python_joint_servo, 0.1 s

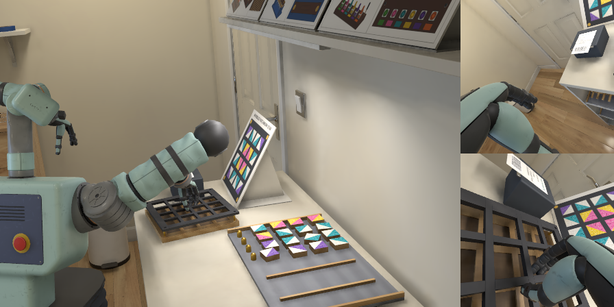R joints -38 128 44 127 76 -59 103, 486 -299 47, 1 0 -100, 99 -16 1, 18, tips 13 26 104, 16 53 105, 3 60 105. L joints 157 62 -94 123 133 -95 120, 402 54 275, 0 0 -100, -100 0 0, 81, tips 13 10 103, 18 -89 104, 3 -90 105. Torso joints 151. Base. Camera -1067 -867 717, 92 25 -29, 24 -97 -8
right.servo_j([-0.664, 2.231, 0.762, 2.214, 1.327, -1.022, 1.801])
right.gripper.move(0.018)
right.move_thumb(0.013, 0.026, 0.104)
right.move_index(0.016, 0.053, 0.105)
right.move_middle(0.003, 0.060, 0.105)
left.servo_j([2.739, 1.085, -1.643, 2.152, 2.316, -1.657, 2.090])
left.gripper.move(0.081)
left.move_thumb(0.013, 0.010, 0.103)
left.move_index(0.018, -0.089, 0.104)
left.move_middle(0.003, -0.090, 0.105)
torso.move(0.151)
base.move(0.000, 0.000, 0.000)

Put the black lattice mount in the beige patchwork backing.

right.servo_j([-0.678, 2.240, 0.758, 2.211, 1.304, -1.010, 1.816])
right.gripper.move(0.003)
right.move_thumb(0.012, 0.047, 0.096)
right.move_index(0.017, 0.040, 0.100)
right.move_middle(0.003, 0.051, 0.102)
